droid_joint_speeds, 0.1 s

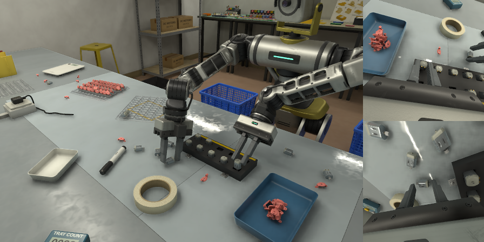R joints 69 13 -53 63 -130 88 140, 623 -98 22, 30 11 -95, -93 25 -27, 41. L joints 111 24 -125 115 42 -65 -68, 524 83 52, 76 0 -65, 0 -100 0, 18. Torso joints 241. Base. Camera 1046 352 486, -64 -60 -48, -68 73 -2

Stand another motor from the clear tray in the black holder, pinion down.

[0.01, 0.00, 0.01, 0.01, 0.01, 0.02, 0.01, 0.62, -0.06, -0.06, -0.04, 0.00, -0.14, -0.08, 0.08, 1.00, 0.000, 0.000, 0.000, 0.00]
